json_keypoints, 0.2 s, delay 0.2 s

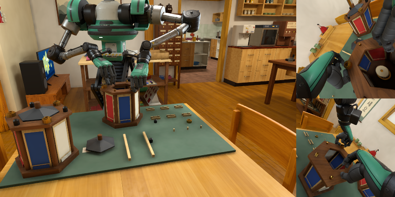R 364 128 214, 14 21 -97, 55 80 26, 19, tips 14 27 125, 24 62 125, 6 62 125, -10 40 66, -21 39 60. L 406 277 186, 1 2 -100, -100 8 -1, 3, tips 17 -35 103, 18 -63 107, 7 -43 68, -10 -40 59, -21 -40 54. Base. Camera 1255 512 468, -92 -20 -34, -21 98 0
{"right": {"points": [346.6, 102.7, 330.0, 353.2, 112.3, 209.0, 374.9, 143.6, 219.1], "thumb": [13.6, 27.5, 124.5], "index": [23.7, 61.9, 125.5], "middle": [6.2, 62.0, 125.4], "ring": [-9.6, 40.5, 66.3], "little": [-20.8, 39.3, 59.8]}, "left": {"points": [405.5, 274.4, 306.1, 395.0, 278.1, 186.1, 417.8, 276.2, 186.2], "thumb": [17.2, -35.5, 103.0], "index": [17.8, -63.4, 106.7], "middle": [6.6, -43.3, 67.7], "ring": [-9.8, -40.2, 59.5], "little": [-20.8, -39.7, 53.9]}, "base": [0.0, 0.0, 0.000]}

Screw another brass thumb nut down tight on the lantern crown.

{"right": {"points": [347.4, 100.6, 329.9, 352.8, 109.0, 208.4, 376.4, 143.1, 219.4], "thumb": [16.8, 24.4, 126.0], "index": [23.8, 62.0, 125.5], "middle": [6.2, 62.1, 125.4], "ring": [-9.7, 40.6, 66.2], "little": [-21.3, 38.8, 59.6]}, "left": {"points": [406.6, 272.5, 306.0, 397.8, 276.4, 186.0, 417.6, 274.2, 186.1], "thumb": [19.0, -40.9, 101.8], "index": [19.8, -52.1, 102.7], "middle": [6.6, -43.8, 63.7], "ring": [-10.0, -41.1, 57.0], "little": [-21.0, -40.8, 51.5]}, "base": [-0.2, -0.5, -0.001]}
